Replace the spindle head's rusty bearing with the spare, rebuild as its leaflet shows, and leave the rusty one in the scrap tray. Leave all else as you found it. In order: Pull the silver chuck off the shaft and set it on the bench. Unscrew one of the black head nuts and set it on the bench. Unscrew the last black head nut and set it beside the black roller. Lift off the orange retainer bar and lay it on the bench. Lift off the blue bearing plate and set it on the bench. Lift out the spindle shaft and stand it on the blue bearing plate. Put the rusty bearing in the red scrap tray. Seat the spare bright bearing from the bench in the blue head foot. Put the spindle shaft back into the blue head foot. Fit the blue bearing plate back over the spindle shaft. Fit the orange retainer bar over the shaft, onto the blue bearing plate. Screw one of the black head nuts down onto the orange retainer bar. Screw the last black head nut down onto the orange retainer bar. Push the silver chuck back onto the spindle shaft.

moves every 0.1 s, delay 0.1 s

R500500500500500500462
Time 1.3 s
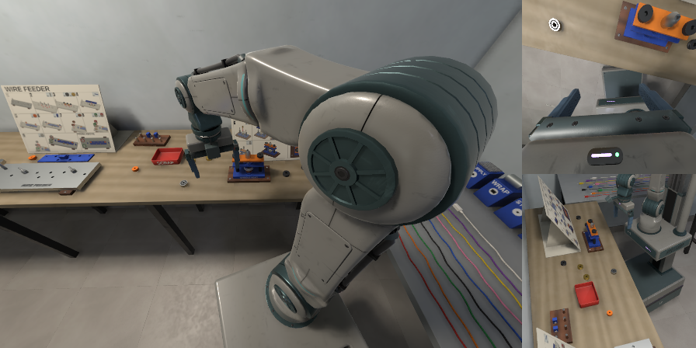C547 R468596342500600500594500534110e524519277

R503497504500501500500
R507493511500503500460
R514495524501506500463
R521500537501509500500
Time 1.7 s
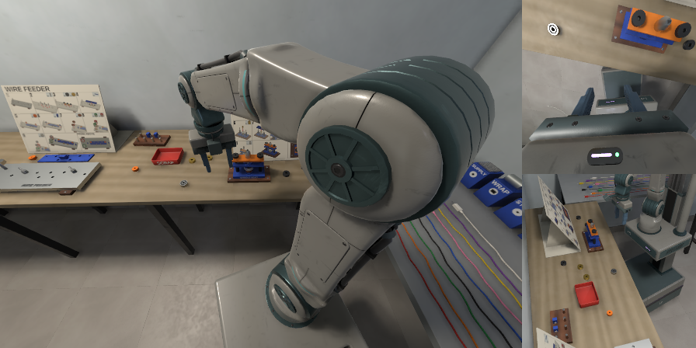C547 R470594346500600500595500531040e524519277

R526503544500511500500
R527504546500512500500
R527504545500512500500
R526504544500512500500
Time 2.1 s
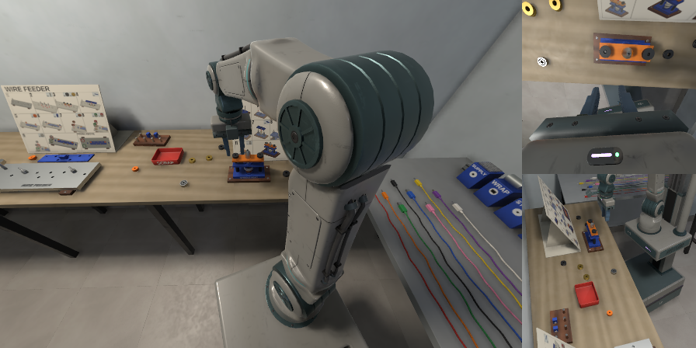C547 R481596364500600500599500515035e520520285

R521507536500509500500
R514510524501506500500
R507508512501503500500
hold
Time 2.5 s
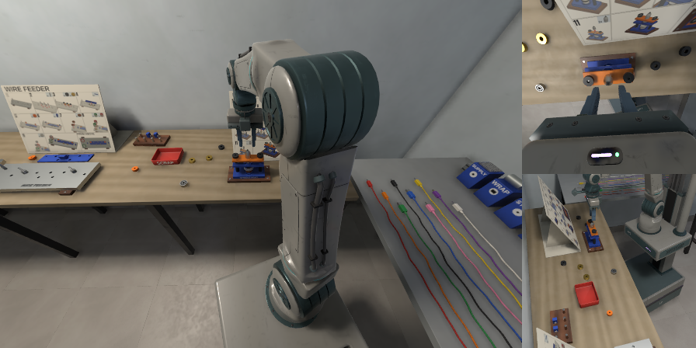C547 R489599378500600500600500503035e516522295

hold
hold
R500501500
R498507500
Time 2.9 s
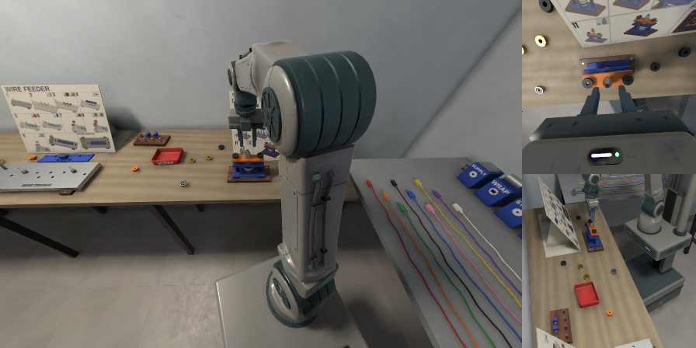C547 R489599378500600500600500502035e516522296

R497514499
R498521499
R499525500
R500522500
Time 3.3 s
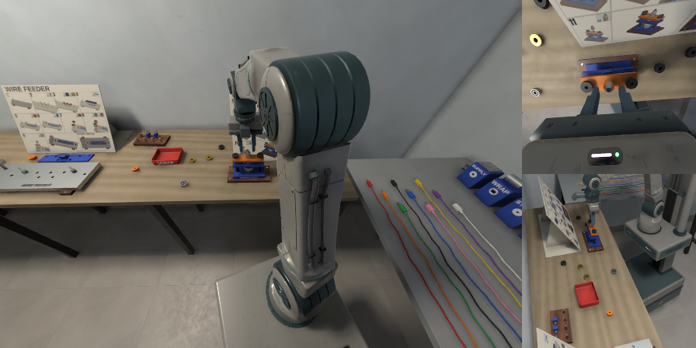C547 R488606378500600500600500502035e515522297

R500516500
R500509500
R500505500
hold
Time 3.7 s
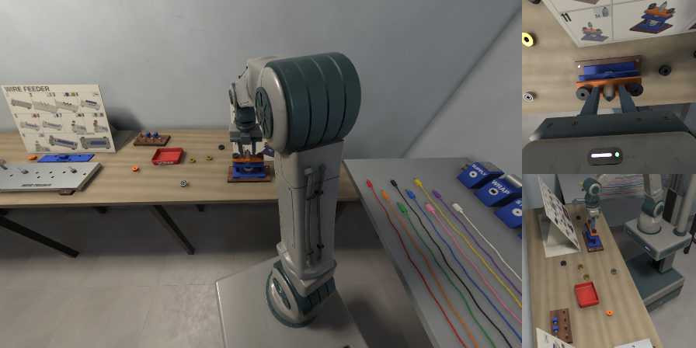C547 R488613378500600500600500503035e514523299

hold
R500499500500500500465
hold
hold
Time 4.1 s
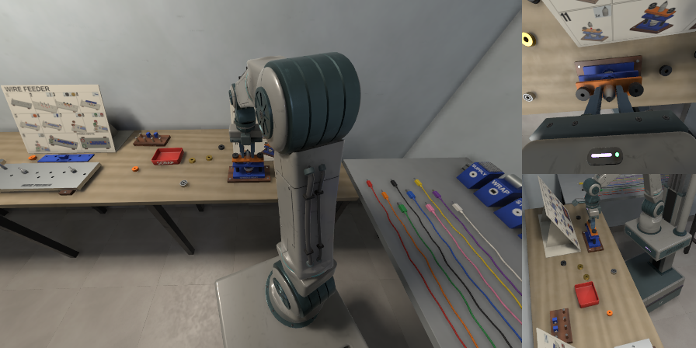C547 R488613378500600500600500503021e514523299

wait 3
R501495500
R501491500
R500486500
R498486501
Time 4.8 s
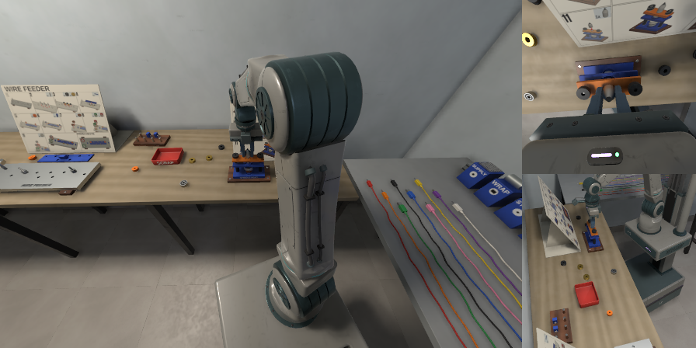C547 R488611378500600500600500503021e514523299

R487486506
R474489510499500500500
R462498515
R455509518
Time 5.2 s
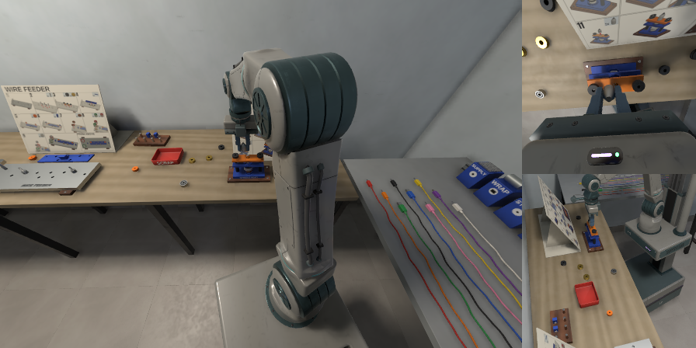C547 R482605380500600499600500502021e512524301

R454518519
R456523518
R461529515
R467536512
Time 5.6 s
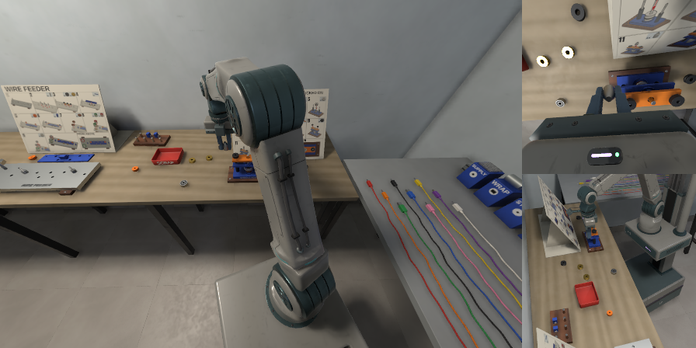C547 R463612388501600499600499502021e501530312

R478543509
R488545505
R495538502
R499529500
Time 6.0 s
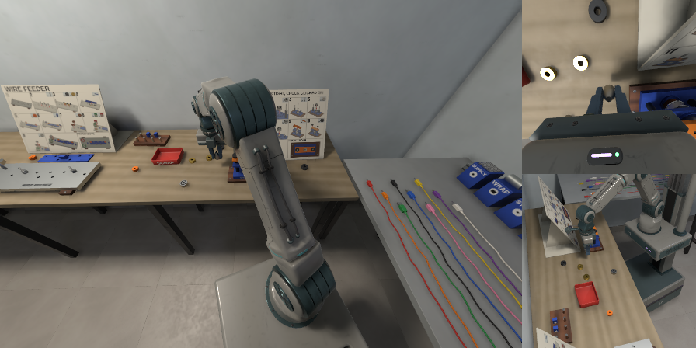C547 R453629392500600499600500502021e493538321

R501518500
R501510500
hold
hold
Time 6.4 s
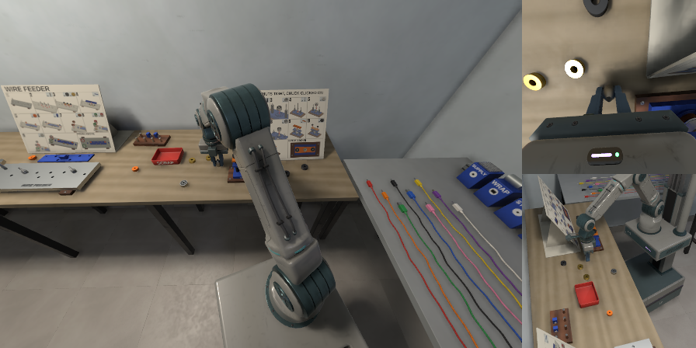C547 R453638392500600499600500502021e491540323

R500502500500499500514
hold
hold
hold
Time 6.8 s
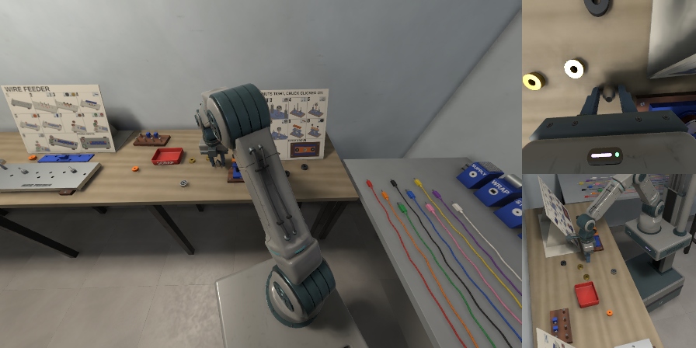C547 R452639392500600500600500503035e491540324

R501497500
R500488500
R501477499500502500500
R503463498500510500500
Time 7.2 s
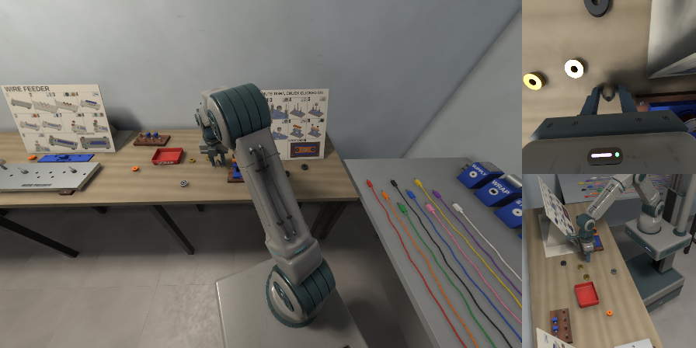C547 R453637392500600499600500503035e492540323

R507454496500520500500
R512456493500533500500
R515465490500544500503
R517475490499549500500
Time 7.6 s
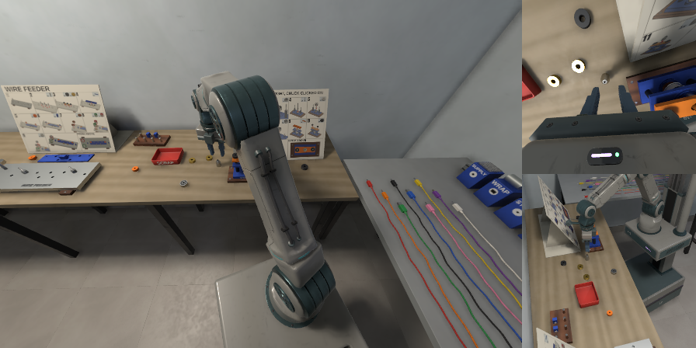C547 R455619390500600500597500474035e495534316

R517482490499550500500
R517487490500550500500
R516489489500549500500
R517489490499549500500
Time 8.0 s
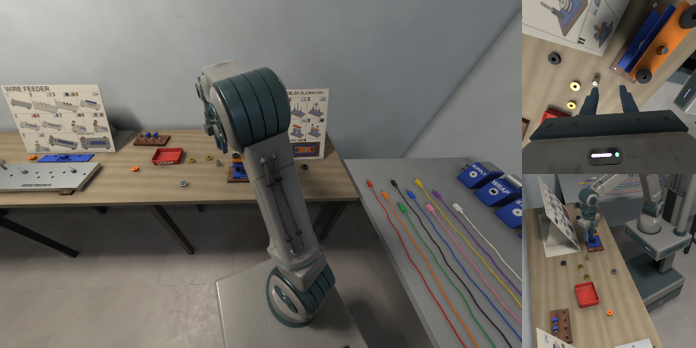C547 R463611386500600500553500415038e498530308

R517489490499550500500
R517490490500550499500
R517492489500549499500
R516500490500548500500
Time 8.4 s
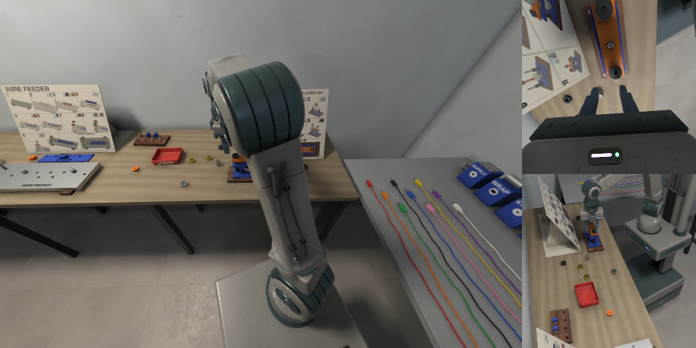C547 R470606382500600500482500402038e501526302

R514509491500543500500
R509517495499527500500
R504519498500511500500
R501513500
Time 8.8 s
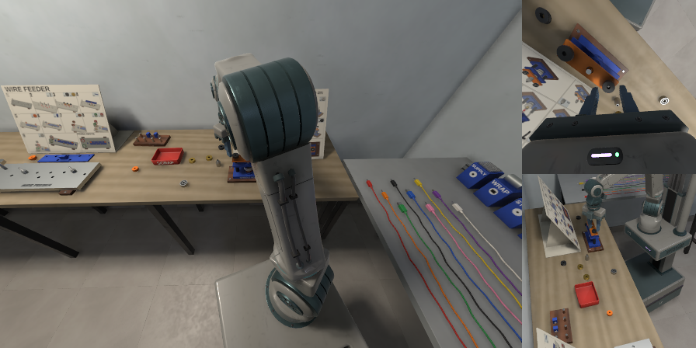C547 R476609378500600499430499428038e503525298

hold
hold
hold
R501501500
R501502500500500500462
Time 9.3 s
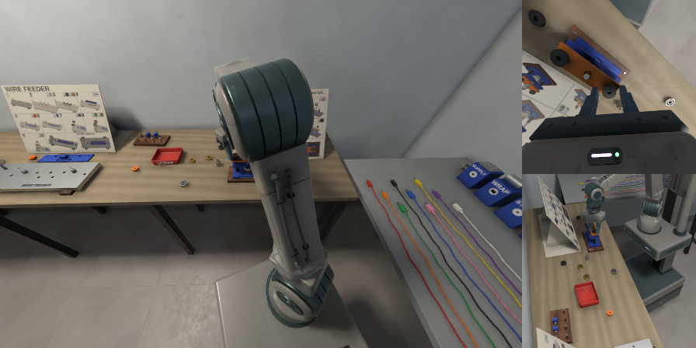C547 R476612378500600500429500430038e502525299

hold
hold
hold
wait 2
R501500501500475500500
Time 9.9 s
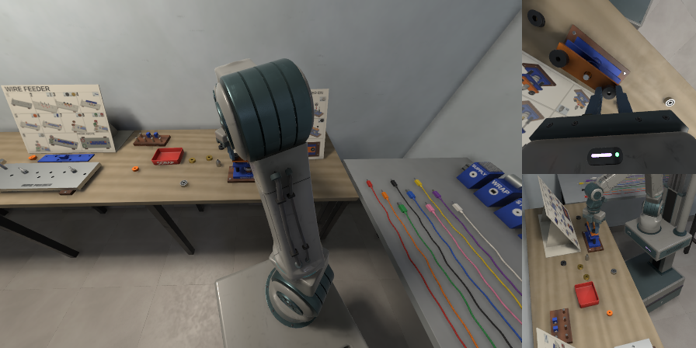C547 R476613378500600500429500430024e502525299

R501500501500451500500
R501500501500441500500
R501500501500440500500
R501500500500440500500
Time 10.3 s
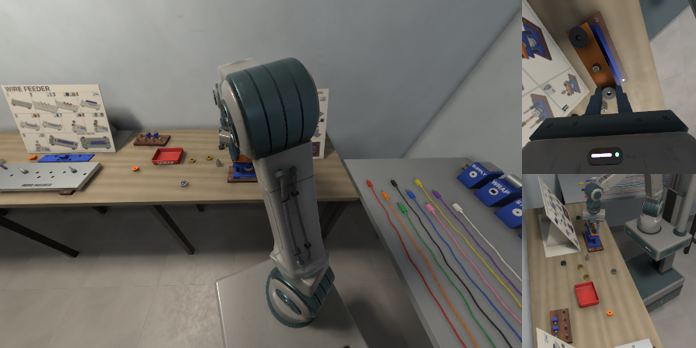C547 R476613378500600499478499402024e504525300

R501500500500440500500
R501500500500440500500
R501500500500441500500
R501500500500441500500
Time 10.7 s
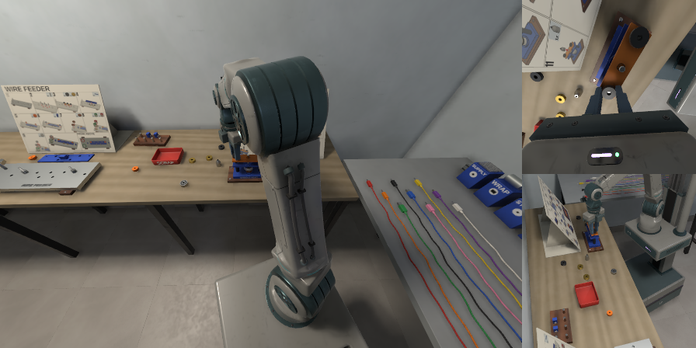C547 R476613378500600499563499422024e507525301

R501500500500440500500
R501500500500440500500
R501500500500441500500
R501500500500441500500
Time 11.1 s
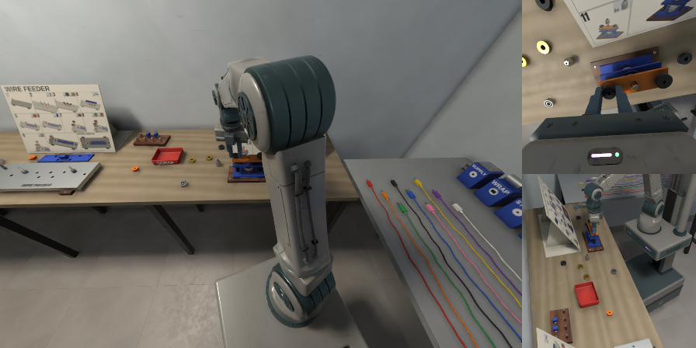C547 R476613378500600499600500500024e509525302

R501500500500440500500
R501500500500440500500
R501500500500441500500
R501500500500441500500e501500500
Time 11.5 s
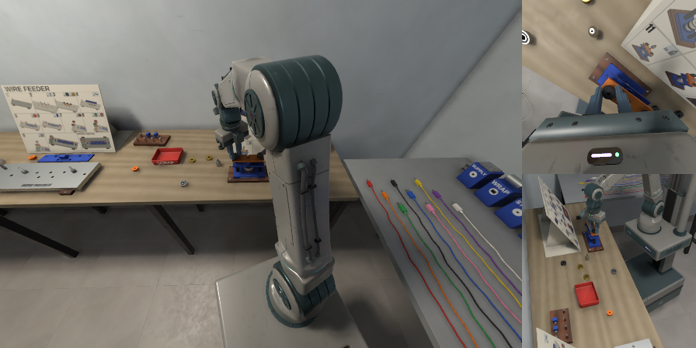C547 R476613378500600499563500578024e511524303

R502500500500440500500
R502500500500440500500
R502500501500441500500
R501500501500441500500
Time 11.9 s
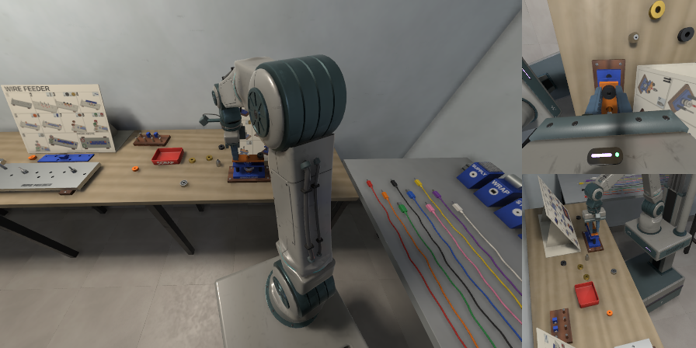C547 R476612378500600500479500598024e512524303

R501500501500440500500
R501500501500440500500
R501500501500445500500
R501500501500465500500
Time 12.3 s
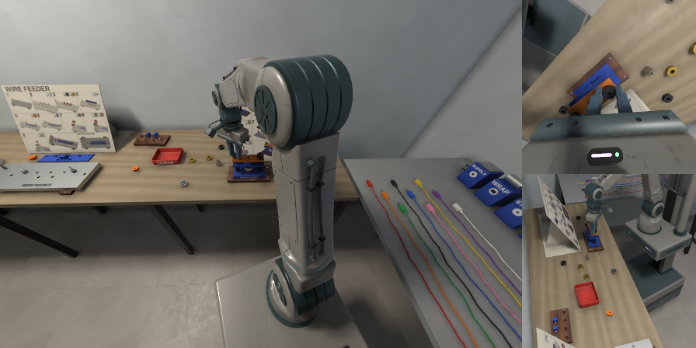C547 R476612378500600500411500546024e514524304

hold
hold
hold
R500500500500500500500
hold
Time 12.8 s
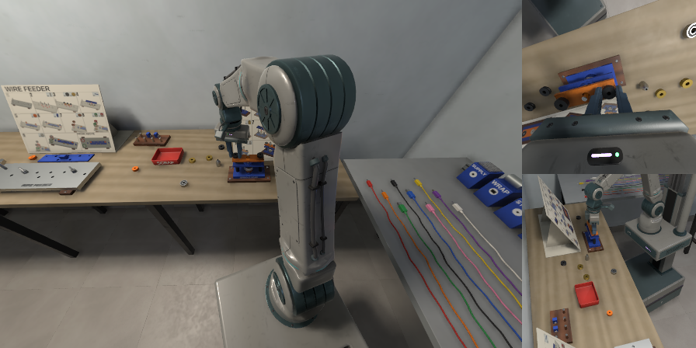C547 R476612378499600500401500516024e514524304

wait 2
R501500501500501500510
R501500501500506499500
R501500501500527499500
R500500500500548500500
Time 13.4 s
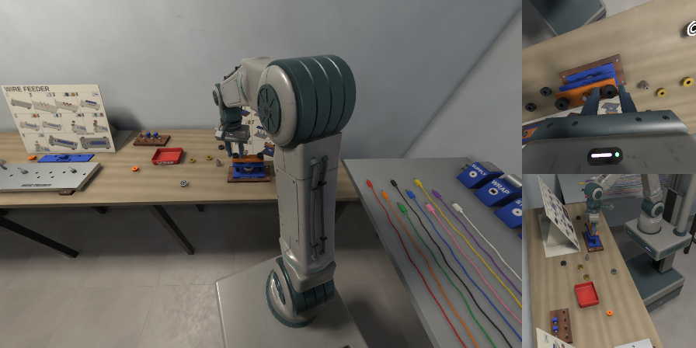C547 R476612378500600500402500519034e514524304

R500500499500557500500
R500500499500559500500
R500500500500560500500
R500500500500560500500
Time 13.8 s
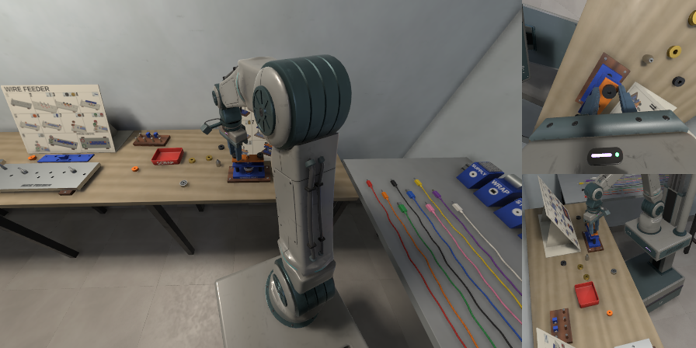C547 R476612378500600500444500583034e513524303

R500500500500559500500
R500500500500559500500
R500500500500559500500
R500500500500560500500
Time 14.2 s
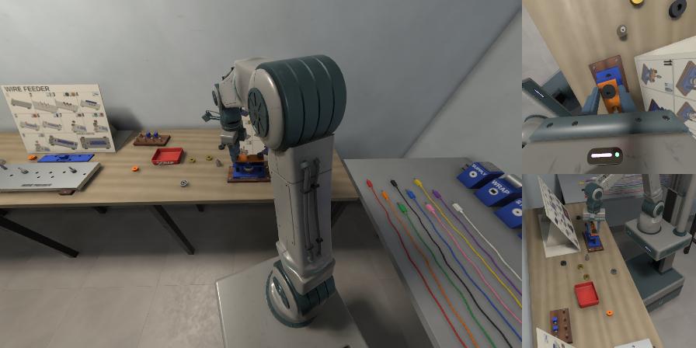C547 R476612378500600500530500595034e511524303

R500500500500560500500
R500500500500559501500
R500500500500559501500
R501500500500559500500
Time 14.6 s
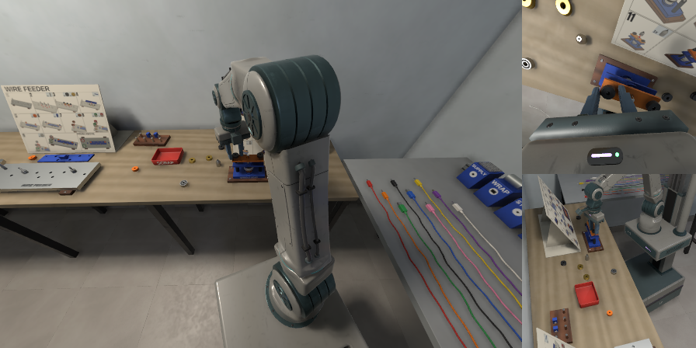C547 R476613378500600500593500537034e510524302

R500500500500559500500
R500500500500560500500
R500500500500560500500
R500500500500559500500
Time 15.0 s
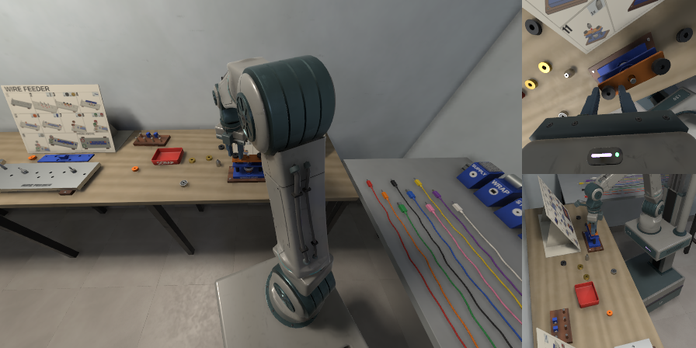C547 R476613378500600500587500451034e508524301

R500500500500559500500e492501497
R500499500500560501500
R499499500500560501500
R501500500500559500500
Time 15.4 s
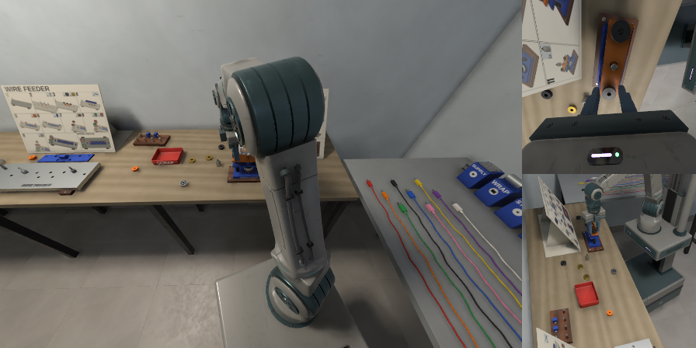C547 R476612378500600500517500401034e505525300

R500501500500559500500
R500500500500555500466
R500500500500534500500
R500500501500507500500
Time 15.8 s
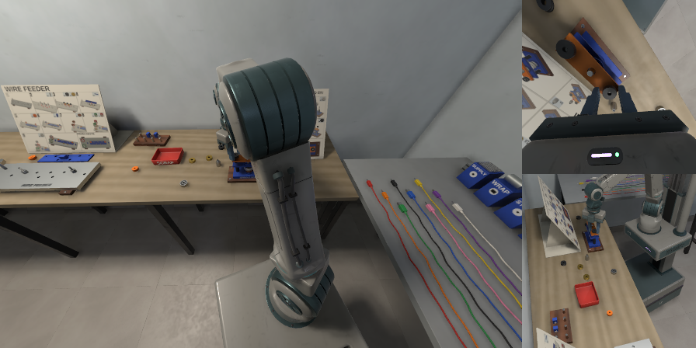C547 R476612378500600499436500423026e503525299

R501500501500476500500
R501500501500452500500
R500500501500441500500
R500500501501440500500
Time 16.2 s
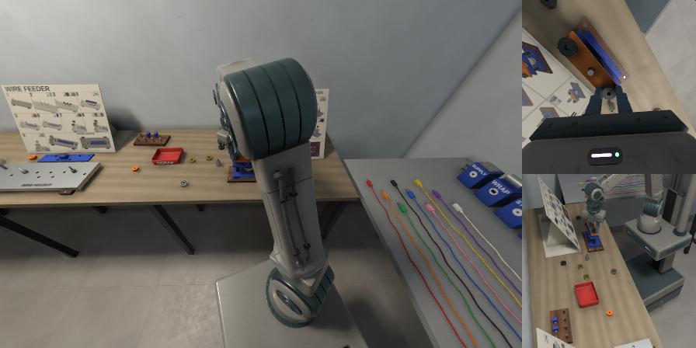C547 R476612378500600499457499410024e504525299

R500500501501440500500
R500500501500440500500
R500500500500440500500
R500500500500441500500
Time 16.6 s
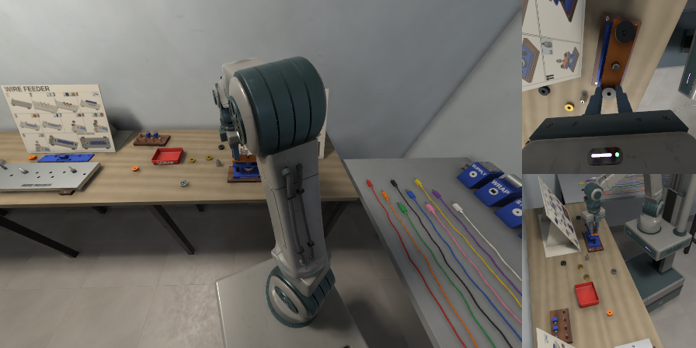C547 R476612378500600499544499410024e506525301

R501500500500441500500
R501500500500440500500
R501500500500440500500
R501500500500441500500
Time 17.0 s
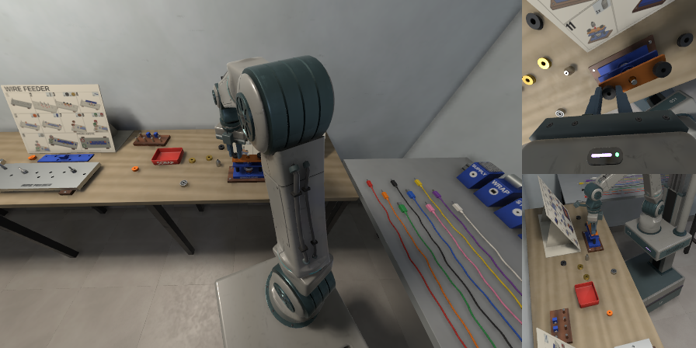C547 R476612378500600499597499478024e508525301

R501500500500441500500
R501500500500440500500
R501500500500440500500
R502500500500441500500
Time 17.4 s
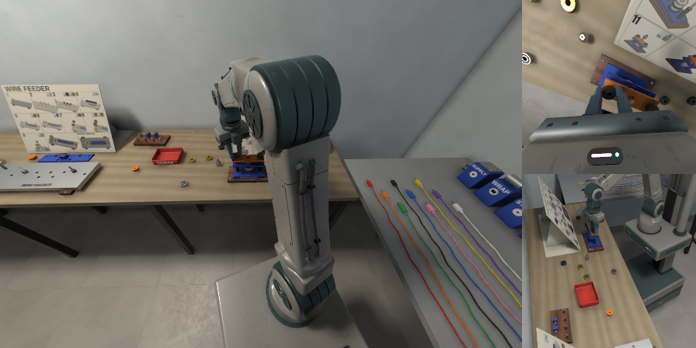C547 R476612378500600500579500562024e510524302

R502500500500441500500
R502500500500441500500
R502500500500441500500
R502500500500440500500
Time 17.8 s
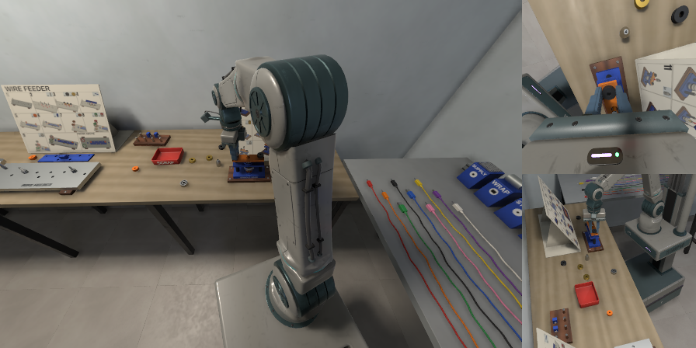C547 R476612378500600500502500600024e512524303

R502500501500440500500
R502500501500441500500
R502500501500441499500
R502500501500445499500
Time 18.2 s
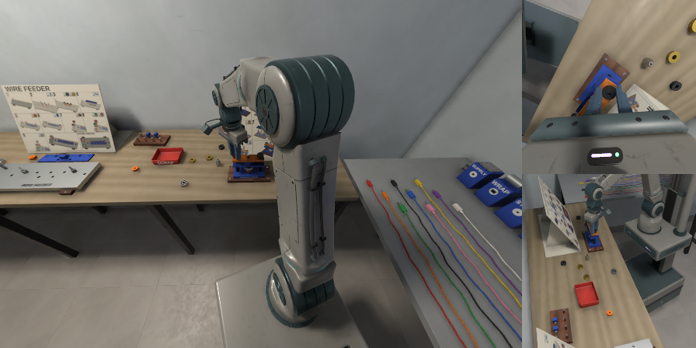C547 R476612378500600500423500564024e514524304

R502500501500465500500
hold
R501500501500498499500
hold
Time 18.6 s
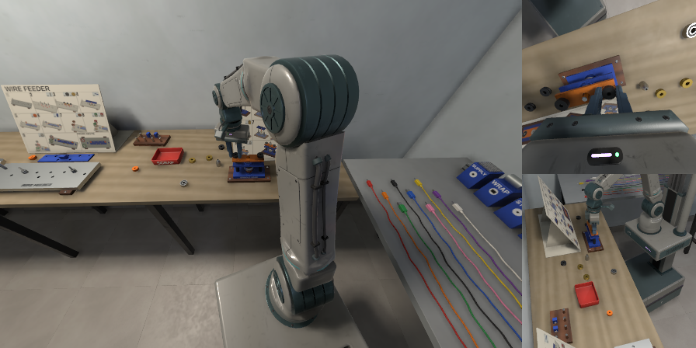C547 R476612378500600499401500516024e516524304

hold
R500500500500500500500
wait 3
R501500501500502500510
R502500501500507499500
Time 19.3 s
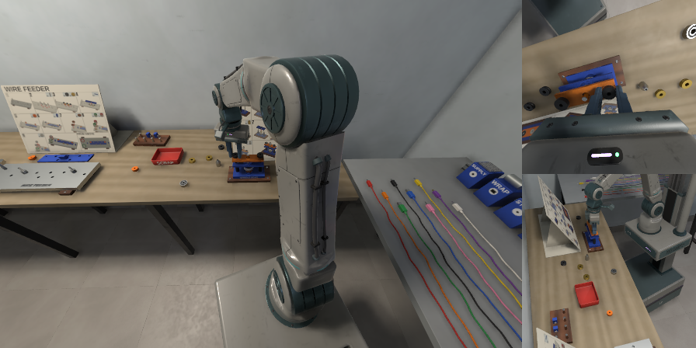C547 R476612378499600499401500516025e515524304

R501500501500527499500
R500500500500547500500
R500500500500557500500
R500500500500559500500
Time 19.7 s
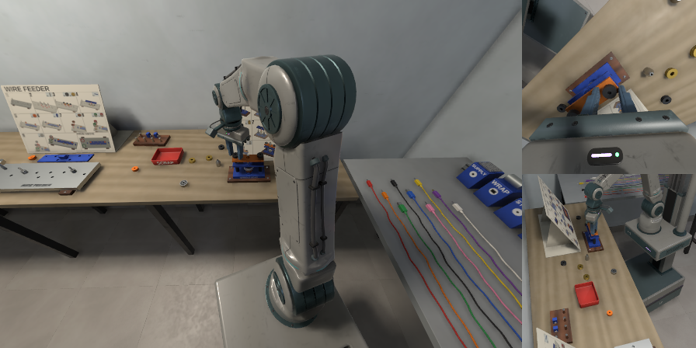C547 R476612378500600500420500560034e515524304

R500500500500560500500
R500500500500560500500
R500500500500559500500
R500500500500559500500
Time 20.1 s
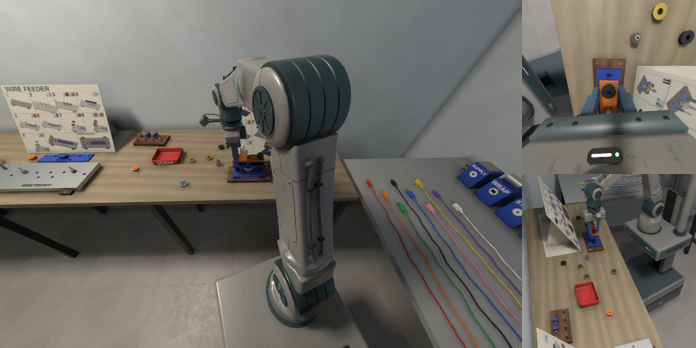C547 R476612378500600500497500600034e513524303

R500500500500560500500
R500499500500560500500
R500500500500559500500
R500500500500559500500
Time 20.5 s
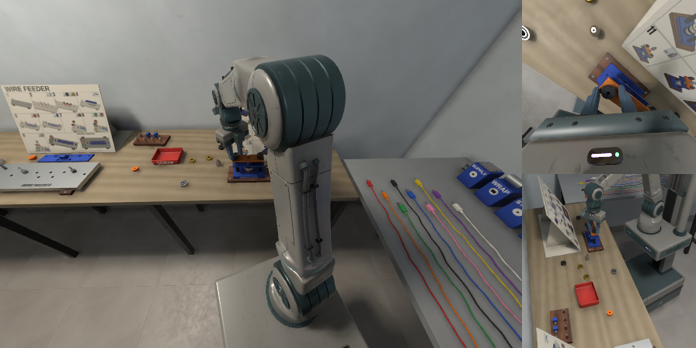C547 R476612378500600500576500565034e511524303

R500500500500559500500
R500500500500559501500
R500500500500560501500
R500500500500560500500
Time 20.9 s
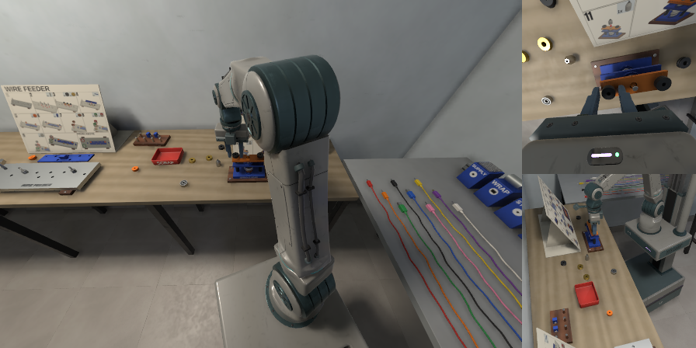C547 R476612378500600500598500482034e510524302

R500500500500559500500
R500500500500559500500
R500500500500560500500
R500500500500560500500
